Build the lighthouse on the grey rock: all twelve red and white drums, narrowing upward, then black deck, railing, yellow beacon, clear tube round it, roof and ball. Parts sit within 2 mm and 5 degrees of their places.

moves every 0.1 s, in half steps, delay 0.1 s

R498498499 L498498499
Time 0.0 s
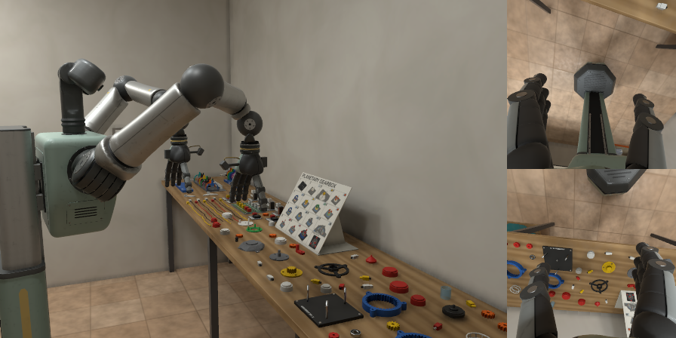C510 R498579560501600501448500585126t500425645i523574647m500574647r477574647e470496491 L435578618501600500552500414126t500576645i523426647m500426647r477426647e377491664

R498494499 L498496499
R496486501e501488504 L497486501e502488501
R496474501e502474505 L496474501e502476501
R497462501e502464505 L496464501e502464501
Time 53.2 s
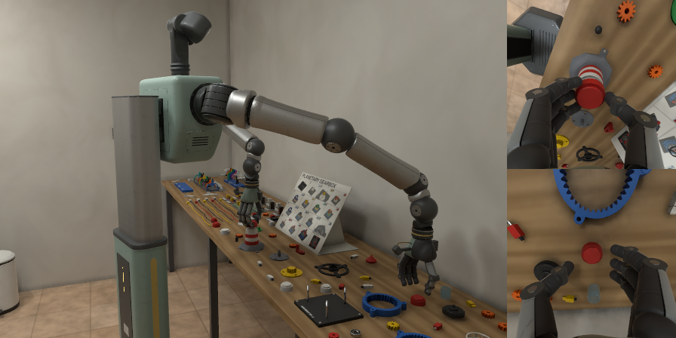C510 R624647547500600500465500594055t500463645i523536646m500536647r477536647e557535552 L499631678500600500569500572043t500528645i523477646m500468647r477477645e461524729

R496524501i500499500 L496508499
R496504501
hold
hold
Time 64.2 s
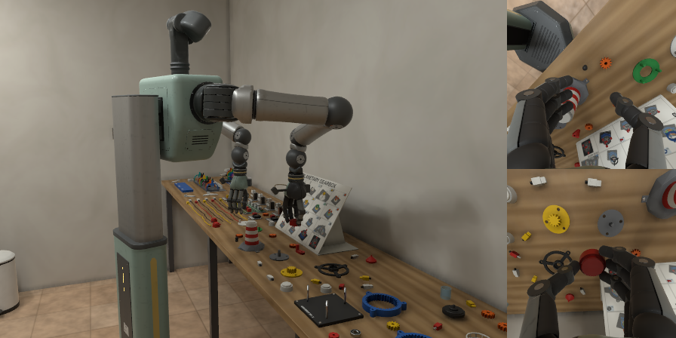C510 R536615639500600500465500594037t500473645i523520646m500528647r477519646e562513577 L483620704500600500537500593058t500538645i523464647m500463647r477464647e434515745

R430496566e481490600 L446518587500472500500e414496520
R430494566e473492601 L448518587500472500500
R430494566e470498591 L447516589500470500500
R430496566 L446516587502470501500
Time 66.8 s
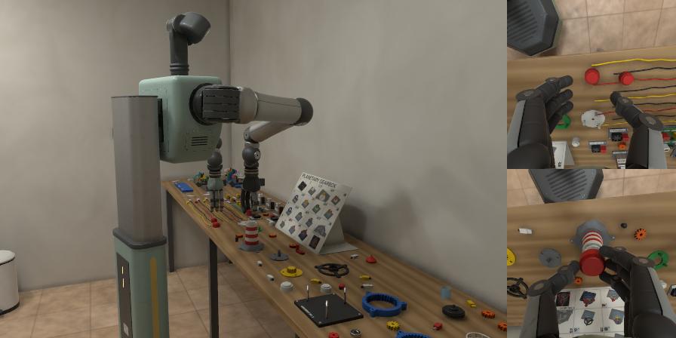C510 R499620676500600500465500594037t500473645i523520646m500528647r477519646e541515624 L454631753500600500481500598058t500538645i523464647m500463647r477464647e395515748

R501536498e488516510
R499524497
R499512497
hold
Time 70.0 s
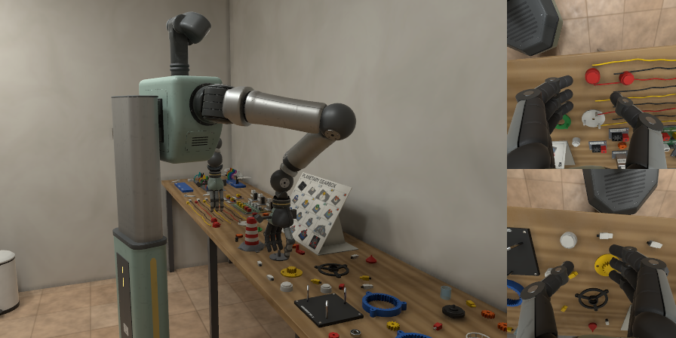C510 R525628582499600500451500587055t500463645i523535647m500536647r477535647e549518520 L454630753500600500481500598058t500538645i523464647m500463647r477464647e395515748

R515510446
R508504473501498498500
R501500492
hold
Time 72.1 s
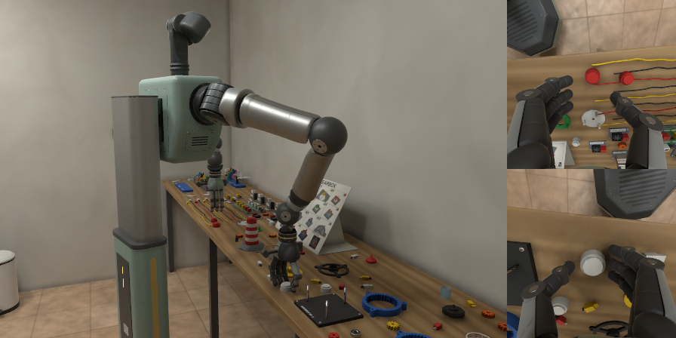C510 R527651573500600500449500586051t500465645i523533647m500533647r477534646e547527520 L454631753500600500481500598058t500538645i523464647m500463647r477464647e395515748

hold
Rt500504500i500496500m500496500r500497500
R498500499t500507500i500493500m500493500r500493500
Rt500510500i500490500m500490500r500490500
R499500497t500506500i500495500m500494500r500494500
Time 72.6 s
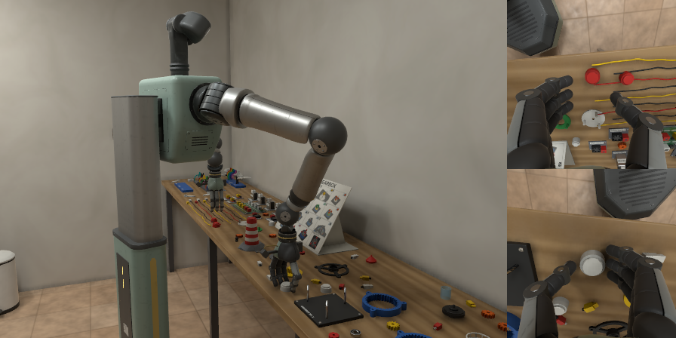C510 R527651573500600500449500586037t500471645i523526647m500526647r477527647e547527520 L454631753500600500481500598058t500538645i523464647m500463647r477464647e395515748

Rt500506500i500495500m500494500r500495500
Rt500506498m500496498
R498498499t500518494i500491498m500489497r500492498
R498492499t500528488i500487496m500483495r500487496
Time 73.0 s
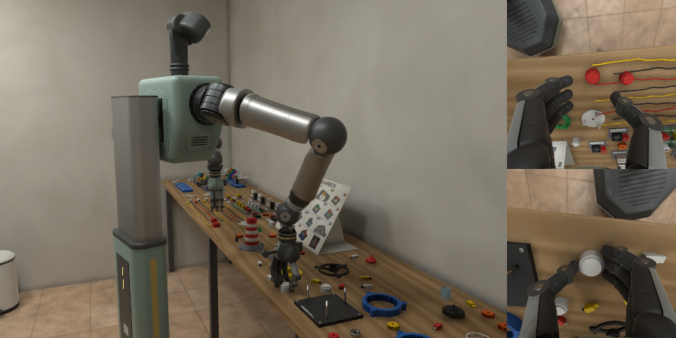C510 R527651573500600500449500586035t500474645i523521646m500527647r477523646e547527520 L454631753500600500481500598058t500538645i523464647m500463647r477464647e395515748

R500476500i500489496
R500458500t500521492i500492498m500475493r500491498
R497436508t500516495i500498500m500481495r500493498
R493418521t500513496i500499500m500482495r500494498
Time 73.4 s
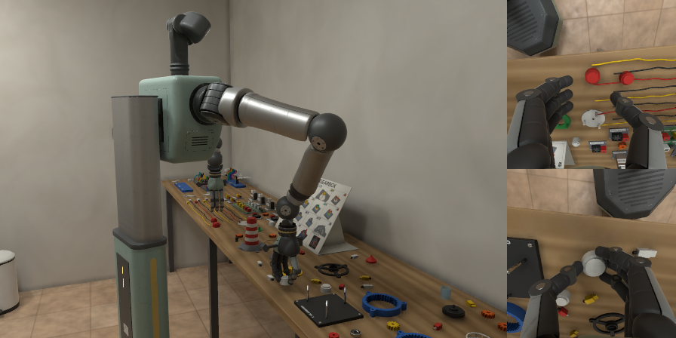C510 R527642574500600500449500586033t500479643i523514644m500530648r477518645e546523517 L455631753500600500481500598058t500538645i523464647m500463647r477464647e395515748

R486418544t500512497i500501500m500483496r500496499
R481426565t500509497i500502500m500485496r500497499
R479442582t500508498i500503501m500486497r500499500e555500596
R476454591t500506498i500503501m500487497
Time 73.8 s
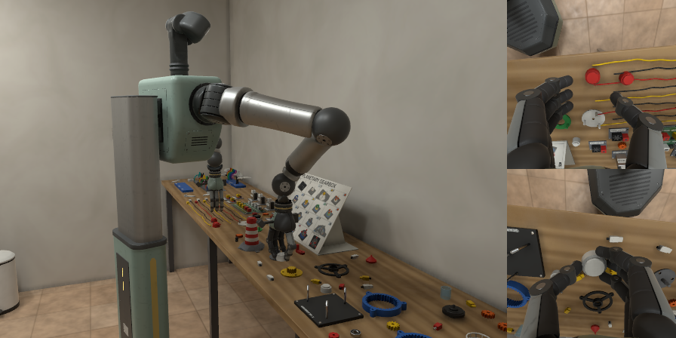C510 R523625589500600500449500586034t500477644i523516645m500530648r477519645e553521527 L454631753500600500481500598058t500538645i523464647m500463647r477464647e395515748

R472466596r500499500
R469474599t500505499m500488497r500501500
R471478600t500505499m500486497e528490648
R471482598m500484496e516476646
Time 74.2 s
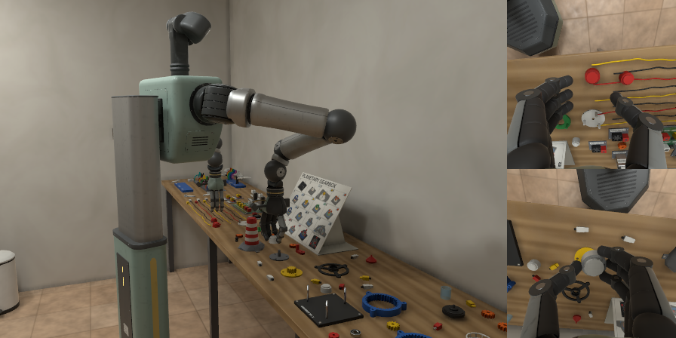C510 R517620609500600500449500586035t500476645i523518645m500529648r477519645e562522558 L455631753500600500481500598058t500538645i523464647m500463647r477464647e395515748

R471482600e503470641
R469482599m500488497e491468633
R471482600t500506498m500490497e483470619
R471482598m500489497e473468611
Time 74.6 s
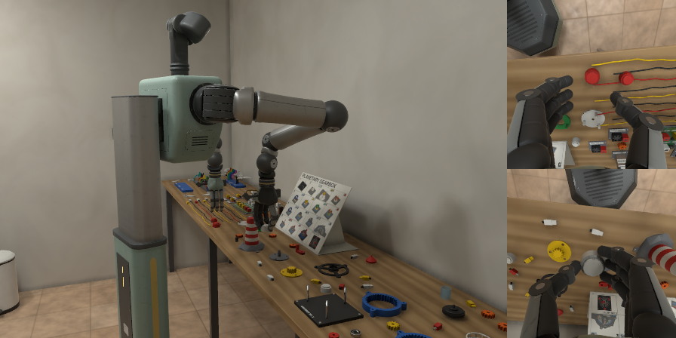C510 R510616634500600500449500586035t500475645i523518645m500528647r477520646e560515587 L454631753500600500481500598058t500538645i523464647m500463647r477464647e395515748

R471480598m500488497e468470601
R471482598t500507498e463480591
R471482598t500508498m500487497r500499500
R472482596t500509498i500499500
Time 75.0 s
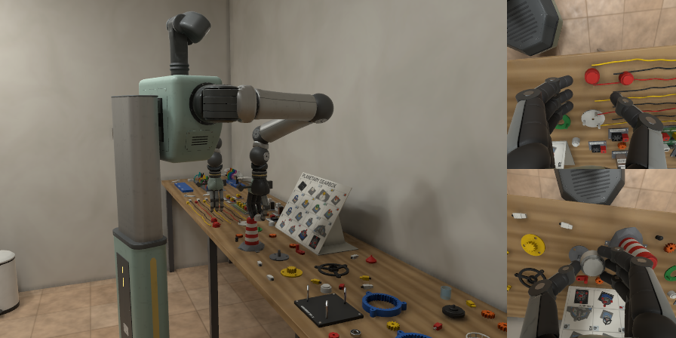C510 R505613654500600499449500586034t500475645i523518645m500528647r477519646e553510608 L454631753500600500481500598058t500538645i523464647m500463647r477464647e395515748

R473482594
R475482587
R480486567t500508498m500489498
R485490548503500499500t500507498i500501500
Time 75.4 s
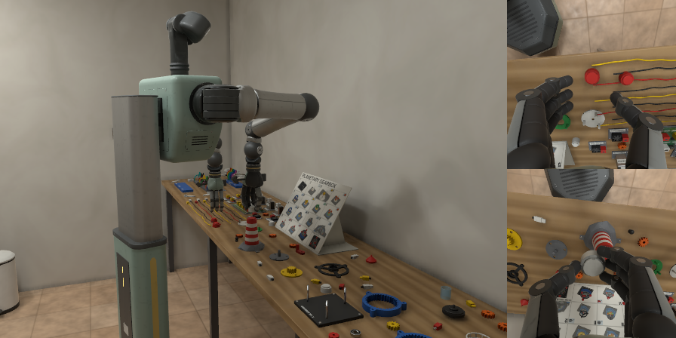C510 R499609673499600499449500586034t500476645i523517645m500528647r477519646e543510622 L454631753500600500481500598058t500538645i523464647m500463647r477464647e395515748

R493494521t500506498r500501500
Rt500505498i500502500m500489497
R501498498t500504499
Rt500505499m500488497
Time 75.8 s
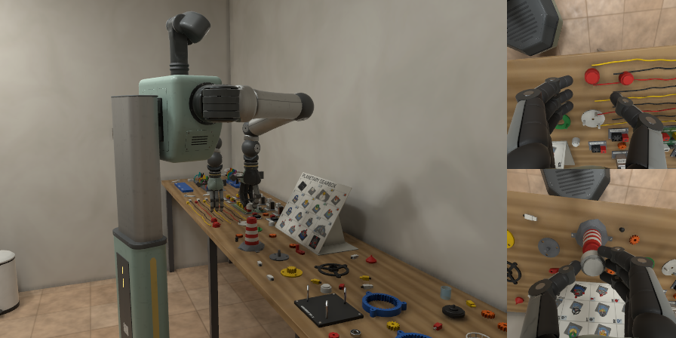C510 R499609676500600500449500586035t500475645i523519645m500527647r477520646e542510624 L454631753500600500481500598058t500538645i523464647m500463647r477464647e395515748

R499502497t500509498i500499500m500487497r500499500 L499502497t500498500i500502500m500502500r500502500
R499520496t500511497i500498500m500486497r500498500 L498520499t500499500i500501500m500501500r500501500
R501536496 L497542501t500491499i500504500m500504500r500505500
R501544496t500509498m500487497 L500566500t500498500i500501500m500501500r500501500
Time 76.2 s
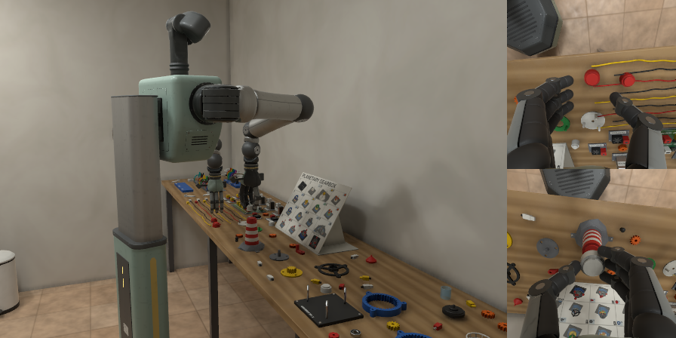C510 R499614676500600500449500586034t500476645i523517645m500528648r477519646e541512624 L454637754500600500480500598052t500535645i523466647m500465647r477466647e397517748

R501540496t500507498m500489497e490522509 L500580500t500497500i500502500m500502500r500502500
R499530496t500506498i500501500r500501500e493512508 L498570499m500502500e535530498
R497518497t500504499i500502500m500490497 L499548497
R499508496m500490498r500502500 L499520497i500501500
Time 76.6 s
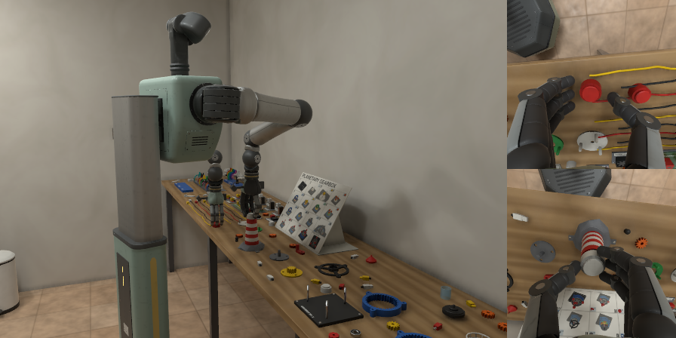C510 R499620676500600500449500586035t500475645i523518645m500527647r477519646e540516625 L454651754500600500481500598049t500534645i523467647m500467647r477467647e404523748

hold
R499500496t500508498i500499500m500488497r500499500 L499498497t500501500
R499500497t500510498m500487497
Ri500498500
hold
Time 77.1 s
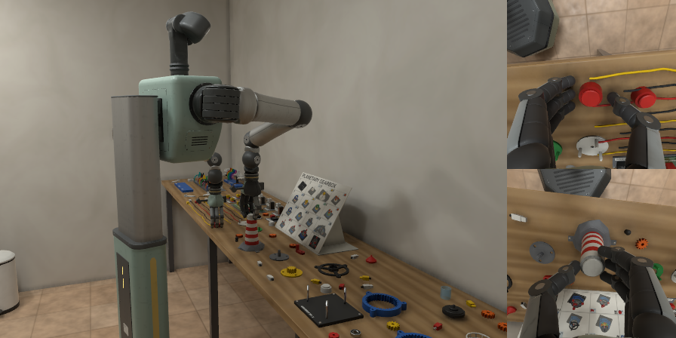C510 R499620676500600500449500586034t500475645i523517645m500527647r477519646e540516625 L454651754500600500481500598049t500534645i523467647m500467647r477467647e404524748

Rt500505499i500499500m500493499 Lt500496500i500504500m500504500r500504500
R499498497498500499500t500499500i500501500m500499500 Lt500493500i500507500m500507500r500507500
Ri500502500m500501500r500501500 L501498498t500490500i500510500m500510500r500510500
Rt500499500r500502500 Lt500499500i500501500m500501500r500501500
Rt500499500i500502500m500501500 Lt500490498i500505499m500505499r500505499
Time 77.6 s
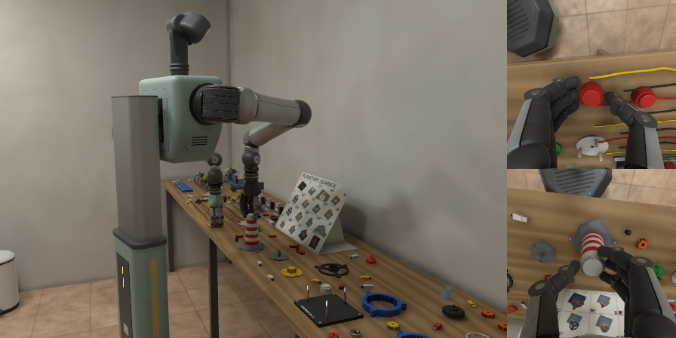C510 R499620676500600499449501586038t500473646i523518645m500529647r477519646e540516625 L454652754500600500481500598036t500528645i523475647m500474647r477475647e404524748

Rt500499500i500502500m500501500r500503500 L499498497t500479493i500510497m500511497r500511497
R499488497t500495499i500506500m500505499r500506500 Lt500468485i500518494m500518494r500518494
R499470497t500492499i500512500m500507499r500511500 L499496497t500471486i500515495m500521493r500515495
R506458489500494500500t500492500i500513501m500507500r500511501 L499486497t500476489i500511497m500528491r500510497
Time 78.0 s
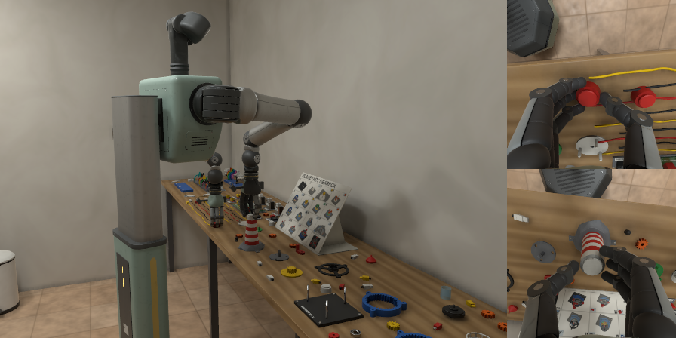C510 R499618676500600500449500586045t500470645i523524645m500533647r477526646e540514625 L454651754500600500481500598031t500518642i523485643m500470647r477486643e404524748

R514458473500486500500t500494500m500503500r500508501 L499472497t500480492i500507498r500506499
R526468452500482500500t500497500 L502452494t500482493i500506499m500528492r500504500
R540482425500482500500m500498500r500502500 L505432491t500483494i500504499m500524494r500502500
R549496411500480500500i500501500 L509422480t500485495i500503500m500519496r500501500
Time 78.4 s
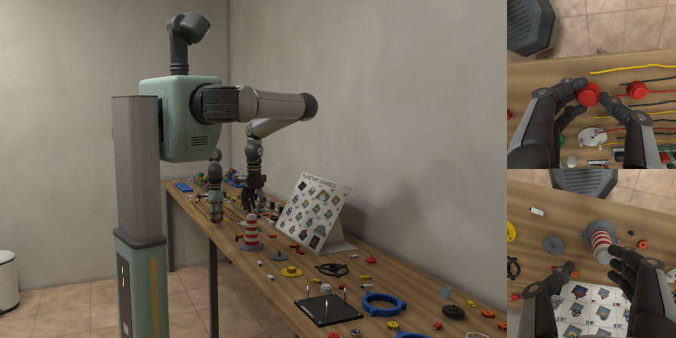C510 R504611667500600500439501579053t500464645i523533646m500536647r477533647e547509616 L455642753500600500481500598031t500520643i523486644m500471647r477487644e400519748

R551506406499480502500i500501500r500501500e549490422 L519420464t500487496i500501500m500517496r500499500
R550512407499480502500e545490416 L529430449t500489496i500501500m500516496r500499500
R552514408500480500500e539496414 L535440438t500492497i500500499m500515496r500498500
R551518406500480500500e534498410 L539450431t500494498i500499500r500498501
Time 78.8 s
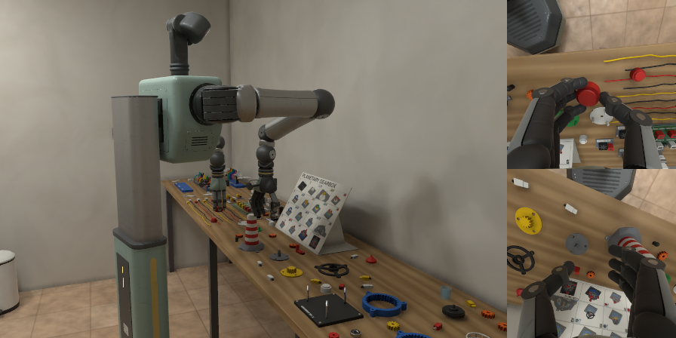C510 R517614644500600500426500568052t500464645i523534646m500534647r477534647e558507598 L462625741501600500481500598032t500520644i523485644m500470648r477485644e399514749

R551520406500482500500 L542460424t500495499m500514497r500497501
R550518407500482500500 L543466420m500519495e561492503
R550516407500480500500 L543470420t500493498m500520495r500501500
R551518406500480500500 L544474418m500517496r500501500
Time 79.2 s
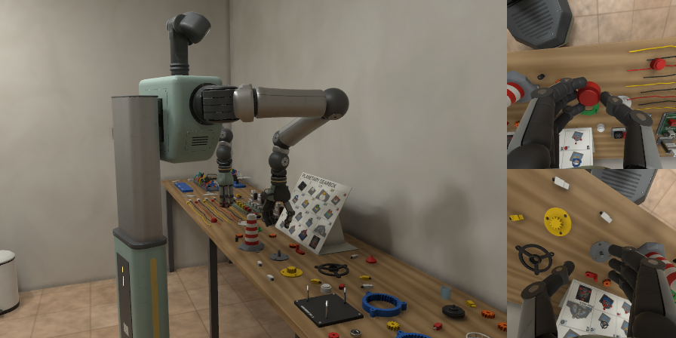C510 R528618624500600500417500556052t500464645i523534646m500534647r477534647e563507575 L471618725500600500481500598032t500522645i523484645m500473648r477484645e410512749

R550518407500480500500 L544478418t500493498m500513497
R549518409500480500500e494518381 L543478420499500502500r500499500
R549518409500480500500e484522379 L545478421t500494498i500499501m500512497
R548518407500480500500e474518382 L545478421
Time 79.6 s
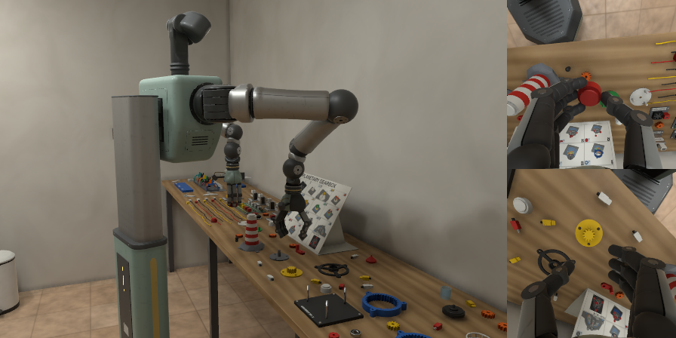C510 R540622604500600500410500543052t500464645i523534646m500534647r477534647e562510549 L482614707500600500480500598033t500522645i523484645m500473648r477484645e427513747

R548518407500480500500e467514390 L544478418m500513497e585492477
R549518409500480500500e460514397 L544476418m500514496e594474468
R549518409500480500500e455514405 L543478422e592472463
R547518411500480500500 L541478426e586474461
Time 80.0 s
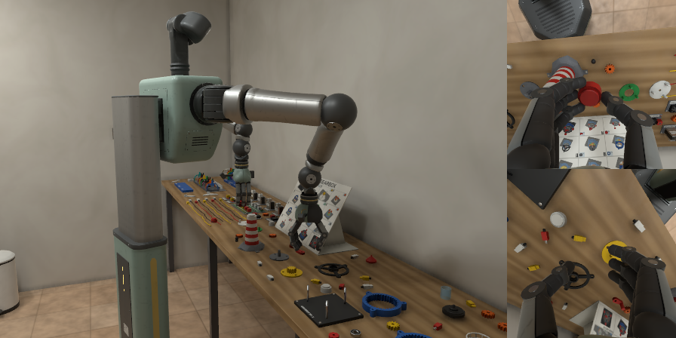C510 R551627584499600500404499529052t500464645i523534646m500534647r477534647e553513525 L492609689500600500481500598032t500523645i523483646m500473647r477483645e446509741

R546516414500480500500 L540480429e580468454
R538512429501482498500 L532482441t500492498i500501500e564474459
R528510446499486497500 L522488457t500491498
R515504469498490499500 L513492475
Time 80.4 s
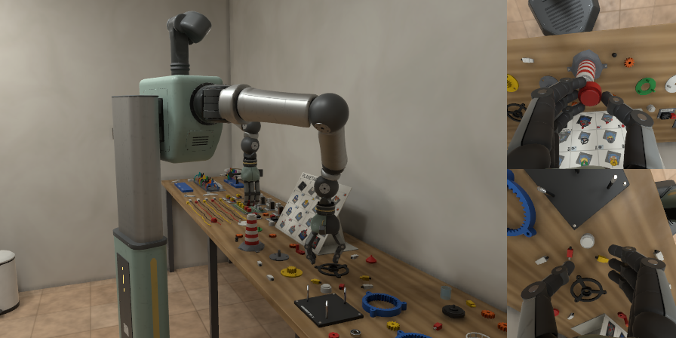C510 R558630570500600500402500518052t500464645i523534646m500534647r477534647e545512513 L498606678500600500481500598032t500523645i523484646m500473647r477483645e460504732

hold
Lt500492498m500512497
Lt500494498i500499500m500511497
Lr500499500
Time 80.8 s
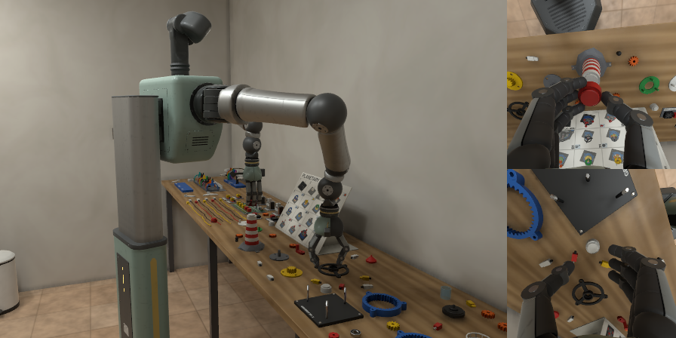C510 R559630569500600499401500516052t500464645i523534646m500534647r477534647e544512512 L499606677500600500480500598032t500523645i523484646m500473647r477483645e461504731

Lt500495499r500499501
Li500499500
Lt500494498m500512497
hold
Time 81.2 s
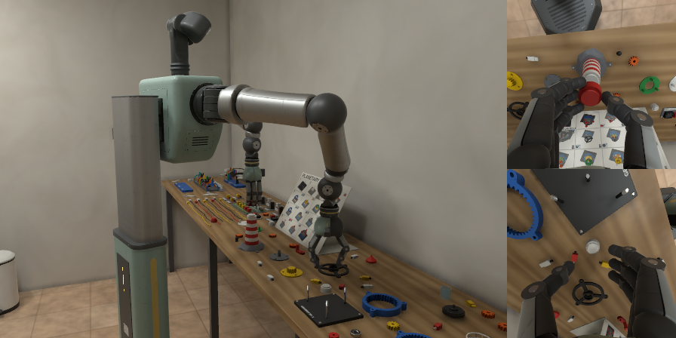C510 R559630569500600500401500516052t500464645i523534646m500534647r477534647e544512512 L499606677500600500481500598033t500524645i523483646m500474647r477482646e461504731

hold
R497520501t500501500 L493518502
R497546503t500506499i500497500m500496500r500497500e513524522 L492538504
R497570503t500502500i500499500m500498500r500498500 L495544502t500492498i500501500m500512497r500501500
R497582503t500504499i500498500m500497499r500498499 L497540501
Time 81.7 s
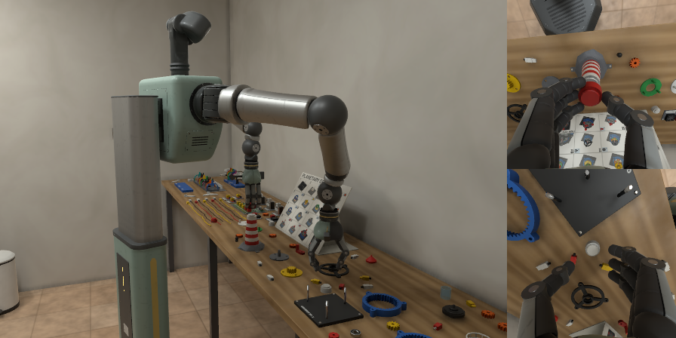C510 R559639569500600499401500516047t500467645i523532646m500532647r477532647e547517516 L498612677500600500481500598033t500524645i523483646m500474647r477482646e462508731

R497570503t500511498i500494499m500494499r500493499 L497530501
R497546501t500500501i500499500m500499500r500499500 L497518501
R496522499t500498501 L496508501t500493498m500511498
Rt500495501
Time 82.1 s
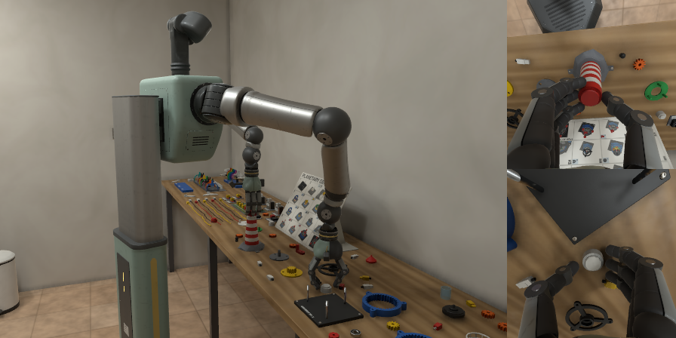C510 R559651569500600499401500516042t500470645i523530646m500530647r477530646e549522521 L499617678500600500481500598033t500524645i523483646m500474647r477483646e462511731

Li500499500m500510498r500499500
R497498501 Lt500494499
hold
hold
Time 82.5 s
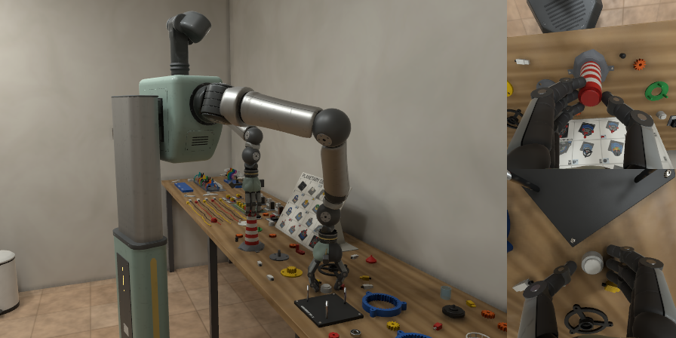C510 R559651569500600499401500516045t500467645i523531646m500531647r477530646e549522521 L499617678500600500481500598033t500524645i523483646m500474647r477482646e462512731

Lm500511497
Lm500510498
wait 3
Lt500495498i500499500
hold
hold
R497498501 Lt500493498i500501500m500512497
Lt500490497i500502499r500502499
Lt500489497i500503499m500513496
hold
hold
Lm500514497
hold
hold
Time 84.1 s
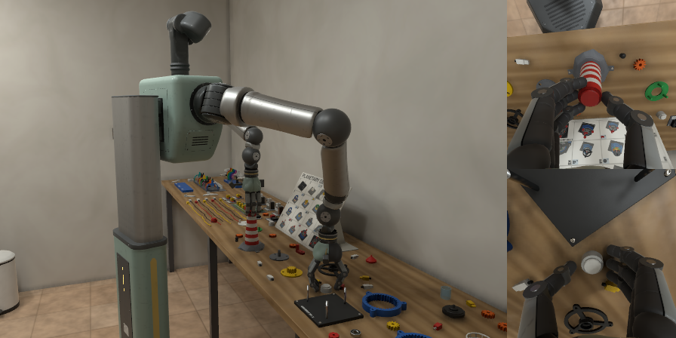C510 R559651570500600499401500516045t500467645i523531646m500530647r477530646e549522521 L499617678500600500481500598032t500523645i523484645m500473647r477484645e462512731

hold
Lt500491498m500513497
hold
Rt500503500i500498500m500497500r500498500 Lt500495498i500499500m500508498
Rt500506500i500495500m500494500r500494500 L498500499t500499500i500499500m500502500
R498498499t500509500i500491500m500491500r500491500 L499498497t500501500m500499500r500499500
Rt500505500i500490500m500495500r500494500
Rt500505500i500496500m500495500r500495500 Lt500501500i500499500m500499500r500498500
Rt500501500i500496500m500499500r500496500 Li500498500m500499500r500498500
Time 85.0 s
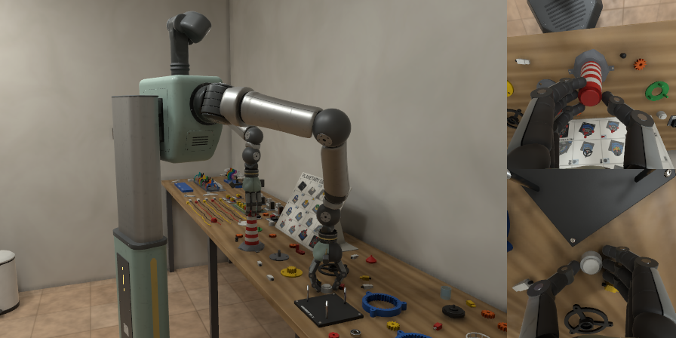C510 R559651569500600499401500516032t500474645i523522646m500524647r477523646e549522521 L499617677500600500481500598036t500525645i523484645m500472647r477483645e462512730

Rt500509497i500497499m500495498r500496499 L496496501t500504500i500496500m500496500r500496500
Rt500521492i500491497m500488496r500491497 L496482501t500508500i500489501m500494500r500490501
R498490499t500530486i500487495m500482494r500487495 L497468503500498500500t500509499i500487501m500493499r500487501
R498470499t500525488i500490496r500490496 L495460509502494501500i500489501m500496499r500489501
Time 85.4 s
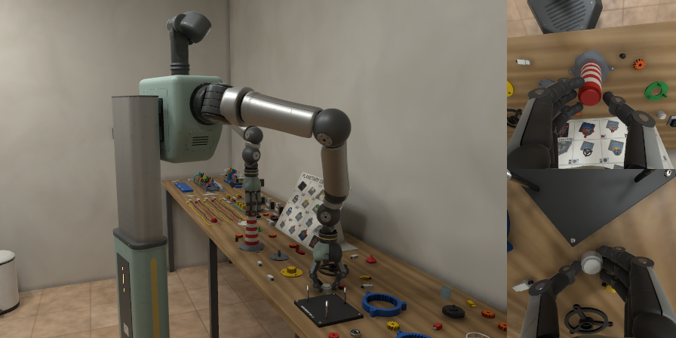C510 R559650569500600499401500516028t500482643i523514644m500527647r477514644e549522521 L499614678500600500480500598047t500531645i523474646m500466647r477474646e461509731

R497448503503500499500t500521491i500492498m500473491r500492498 L486462521502492501500t500504500i500493501m500499500
R491426514t500515494i500497500m500477494r500497500 L475472540500492500500m500501500
R482414527500500500500t500512496i500500501m500478494r500500501 L468486561498490499500t500501500m500502500r500498500
R472416549t500510497i500502502m500480495r500503502 L461500573500490500500m500502500e432488542
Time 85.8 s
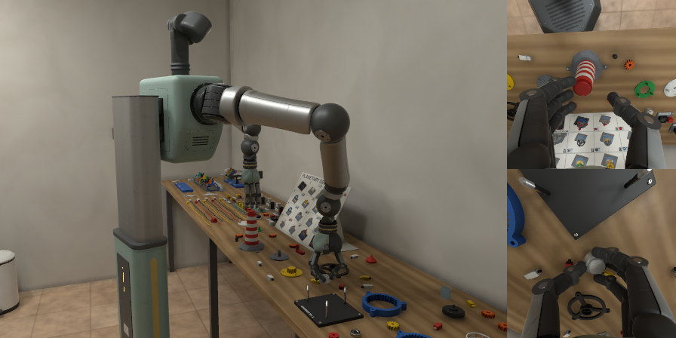C510 R558636572500600501401500516028t500484642i523510643m500530648r477509643e546516515 L494608685500600500474500596052t500535645i523468647m500465647r477468646e453506737

R462426569t500507498i500504501m500481495r500504501 L457508580500492500500
R456442582t500505499i500505502m500483496r500506502e539486558 L458512581500492500500
R449454588t500502499i500507502m500484496r500507502e545492576 L459516579500490500500
R446464591t500501500m500486497r500507503e545498593 L459520579501490498500
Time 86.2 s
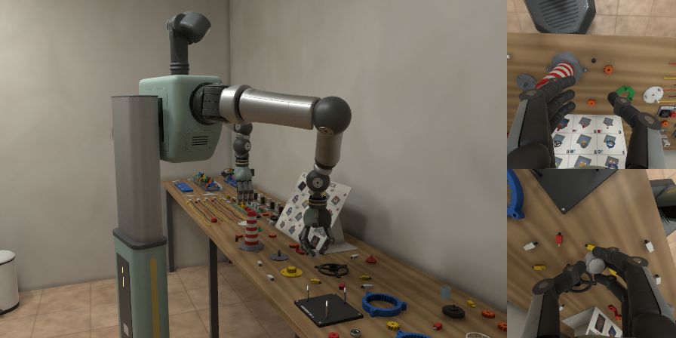C510 R550624587500600501401500516029t500482644i523512644m500529648r477512644e553513525 L487610701500600500468500595050t500535645i523468647m500467647r477467646e436505745

R445472593t500501500i500504501r500504501 L457520578501490498500
R445474595i500501500m500485496r500501500 L455522577500492500500
R445476593t500505499m500485496 L458520576500492500500
R445478593t500507498i500499500r500498500 L460520577502490501500e442504509
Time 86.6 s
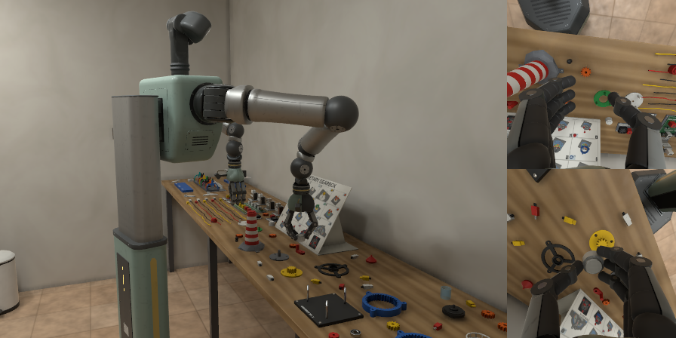C510 R538618607500600500401500516029t500478645i523517645m500525647r477517645e561514548 L478615718500600500462500592050t500535645i523468647m500467647r477467646e420507749

R445478593t500508497 L460520577502490501500e449500505
R447476594i500499500e507476630 L460518575500492500500
R445476593t500508498m500489497e495470632 L459520574500492500500
R445476593e485478624 L460520577501490498500
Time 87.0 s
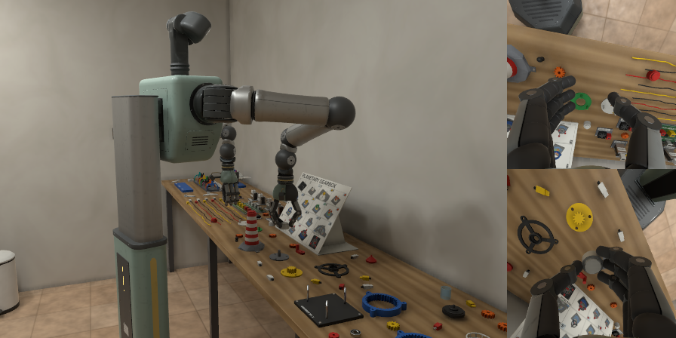C510 R527613628500600500401500516029t500478645i523516645m500525647r477515646e563511576 L469619735500600500455500589050t500535645i523468647m500467647r477467646e408507749

R446478591e476474621 L460520577501490498500
R448478592t500506498r500501500e468468614 L459520574502490501500
R448476592t500505498i500501500m500490497 L462516576502492501500e472518496
R446476591r500502500 L460518575500492500500
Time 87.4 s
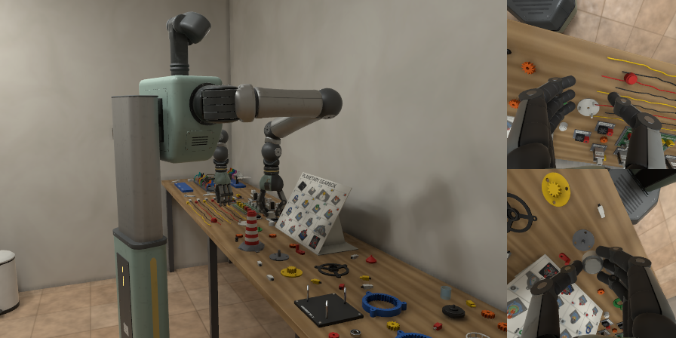C510 R515608649500600500401500516029t500478645i523516645m500525647r477515646e556505601 L460624753500600500449500586050t500535645i523468647m500467647r477467646e399510749

R448476592m500488497r500501500e447476596 L459520573500490500500
R449478588t500507498e442468590 L465518568503490499500
R455480579t500510497i500498500m500487496r500498499e446480574 L468514559502492501500
R464484559t500511496m500486496r500497499 L476508543502494501500
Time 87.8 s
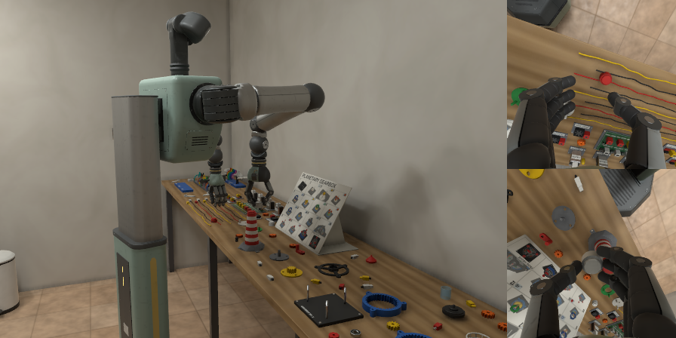C510 R503603670500600500401500516029t500477645i523516645m500524647r477516646e545500620 L452629769500600500443500582050t500535645i523468647m500467647r477467646e396512748

R478488537t500511497 L486504527502496501500
R491494514t500510497r500499500 L494500511
R497496501m500488497
Rt500508498 L499498496501500498500
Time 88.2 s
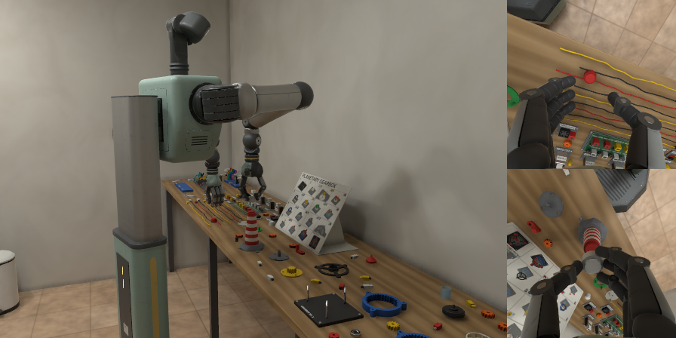C510 R499601677499600500401499516029t500478645i523515645m500525647r477514645e541500624 L449630775499600500441499581050t500535645i523468647m500467647r477467646e396513748

Rt500507498i500501500r500501500
Rm500489496
Rt500506499m500489497r500502501
Rm500488497
